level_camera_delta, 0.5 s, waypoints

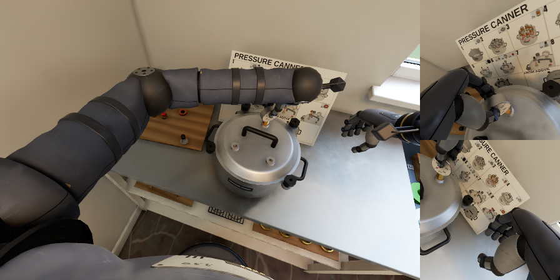R 380 451 293, 0 100 0, -7 0 100, 34, tips 16 22 124, 21 71 125, 4 72 125, -13 72 121, -28 74 109. L 188 477 423, 0 100 0, 14 0 -99, 14, tips 16 -32 124, 23 -62 125, 9 -60 125, -10 -40 64, -21 -39 57. Base. Head 12 57. Camera 728, 0 84 55, 100 0 0

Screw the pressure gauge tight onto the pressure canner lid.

R500500500500500500501t500500500i500501500l500500500 L499505501500511500486t505460478i498522491m496519490r500500495l500499497 B500500500
